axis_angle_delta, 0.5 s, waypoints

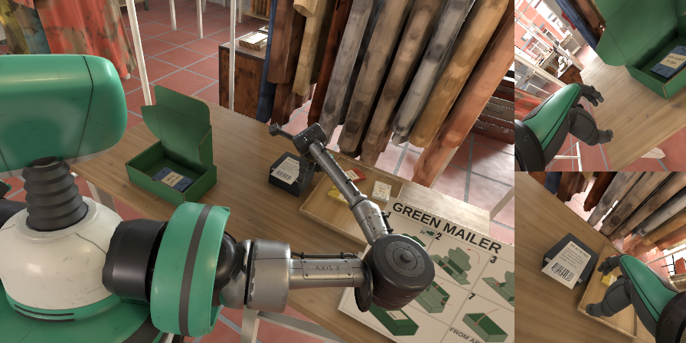R 506 -409 125, 0 0 -100, 90 -45 0, 72, tips 15 4 125, 23 91 125, 6 90 125, -10 40 66, -21 39 60. L 563 283 139, 11 -7 -99, -83 55 -14, 59, tips 14 -9 124, 24 -84 125, 6 -84 125, -9 -40 66, -22 -39 60. Base. Camera -175 -291 714, 75 3 -66, 11 -99 7

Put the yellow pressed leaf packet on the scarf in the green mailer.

right position: 2.8 -11.1 -1.8; rotation: -0.19 -0.29 -0.94 1.4; gripper: 7.1; thumb: 0.0 0.0 0.0; index: 0.0 -0.1 0.0; middle: 0.0 0.0 0.0; ring: 0.0 0.0 0.0; little: 0.0 0.0 0.0
left gripper: 6.0; thumb: 0.0 0.0 0.0; index: 0.0 0.1 0.0; middle: 0.0 0.0 0.0; little: 0.0 0.0 0.0
base: 0.0 0.0 0.0
